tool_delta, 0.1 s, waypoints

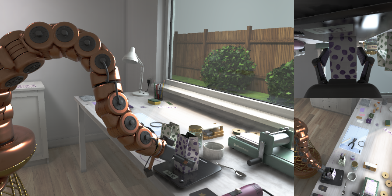R 147 406 808, 77 50 40, -46 0 89, 80. Camera 463, 0 22 98, 100 -2 0

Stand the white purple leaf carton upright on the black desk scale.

R493496468500501500516
